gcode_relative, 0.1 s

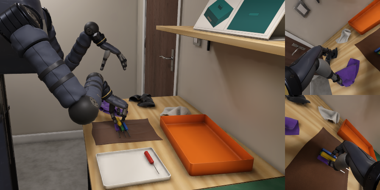R 412 9 43, 0 0 -100, 100 3 0, 5, tips 16 32 124, 16 60 125, 7 45 63, -10 43 56, -22 42 51. L 413 252 239, 0 0 -100, -100 0 0, 96, tips 15 12 123, 21 -106 124, 4 -106 125, -13 -107 122, -28 -104 102. Base. Camera 265 -1173 520, 20 94 -28, 98 -20 2

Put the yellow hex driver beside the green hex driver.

T1 G91 G1 X0.0 Y0.0 Z-2.2 A0.0 B0.0 C0.0 S0.0
